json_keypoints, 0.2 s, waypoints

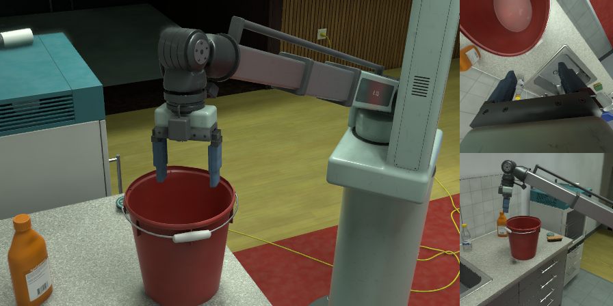R 229 910 339, -8 12 -99, -98 -17 6, 85. Camera -193 1698 863, 35 -81 -47, -91 -41 2
{"arm": {"points": [238.5, 895.5, 457.3, 280.4, 918.9, 335.4, 177.2, 900.6, 341.6]}}

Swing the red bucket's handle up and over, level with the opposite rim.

{"arm": {"points": [232.3, 892.4, 440.1, 269.3, 928.9, 319.8, 173.5, 886.1, 323.2]}}
